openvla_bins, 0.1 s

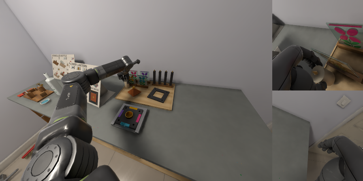R 336 -2 81, 12 78 62, 69 -52 51, 96, tips 15 -12 123, 21 106 124, 4 106 125, -13 107 122, -28 104 102. L -84 -79 780, 12 78 62, 57 46 -68, 31, tips 15 -23 124, 24 -70 126, 6 -69 125, -10 -40 61, -21 -39 55. Base. Head 44 31. Camera 490, -12 -78 -62

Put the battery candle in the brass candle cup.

128 128 128 128 128 128 255 128 128 128 128 128 128 128 128 128 128 128 128 128 128 128 123 132 116 130 143 140 44 128 128 128 128 128 128 128 128 128 128 128 128 128 128 128 128 128 128 128 128
